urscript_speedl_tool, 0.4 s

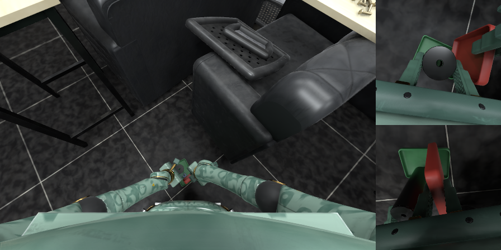R 31 866 43, -20 98 -3, 64 11 -76, 19. L -48 862 73, 35 89 30, 65 0 -76, 49. Base. Head 0 69. Camera 1039, 0 93 36, 100 0 0

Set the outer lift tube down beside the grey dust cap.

speedl(in_tool([0.004, 0.004, 0.016, -0.03, 0.01, 0.00]), a=5) # right
rq_move(255) # right
speedl(in_tool([-0.007, -0.003, 0.014, 0.03, -0.01, 0.01]), a=5) # left
rq_move(164) # left
set_base([0.000, 0.001, 0.000])
set_head([0.00, 0.00])
